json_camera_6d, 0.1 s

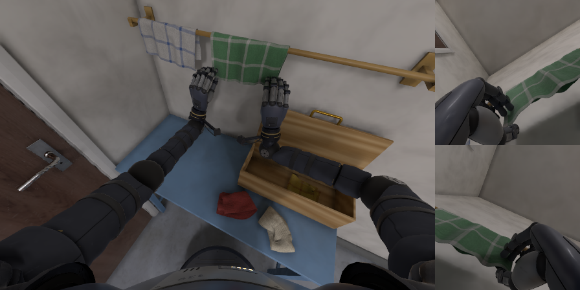R 163 -192 516, 9 -99 12, -24 -13 -96, 18, tips 15 29 125, 21 61 126, 4 64 125, -13 62 122, -27 65 109. L -8 -249 585, 50 -86 -1, 25 13 96, 21, tips 15 -29 124, 21 -66 125, 4 -64 125, -13 -62 122, -27 -66 109. Base. Head 0 52. Camera 720, 0 -61 -79
{"right": {"position": [0.163, -0.192, 0.516], "rotation": [-0.966, -0.056, 0.253, -0.243, -0.134, -0.961], "gripper": 0.018, "thumb": [0.015, 0.029, 0.125], "index": [0.021, 0.061, 0.126], "middle": [0.004, 0.064, 0.125], "ring": [-0.013, 0.062, 0.122], "little": [-0.027, 0.065, 0.109]}, "left": {"position": [-0.008, -0.249, 0.585], "rotation": [0.829, 0.485, -0.278, 0.245, 0.132, 0.960], "gripper": 0.021, "thumb": [0.015, -0.029, 0.124], "index": [0.021, -0.066, 0.125], "middle": [0.004, -0.064, 0.125], "ring": [-0.013, -0.062, 0.122], "little": [-0.027, -0.066, 0.109]}, "base": [0.000, 0.000, 0.000], "head": [0.000, 0.909]}

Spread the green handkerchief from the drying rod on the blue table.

{"right": {"position": [0.163, -0.192, 0.516], "rotation": [-0.966, -0.056, 0.253, -0.244, -0.134, -0.961], "gripper": 0.009, "thumb": [0.015, 0.034, 0.125], "index": [0.021, 0.055, 0.126], "middle": [0.004, 0.059, 0.125], "ring": [-0.013, 0.056, 0.122], "little": [-0.027, 0.060, 0.109]}, "left": {"position": [-0.008, -0.249, 0.585], "rotation": [0.829, 0.485, -0.278, 0.245, 0.132, 0.960], "gripper": 0.014, "thumb": [0.015, -0.033, 0.124], "index": [0.021, -0.062, 0.125], "middle": [0.004, -0.059, 0.125], "ring": [-0.013, -0.056, 0.122], "little": [-0.027, -0.061, 0.109]}, "base": [0.000, 0.000, 0.000], "head": [0.000, 0.909]}
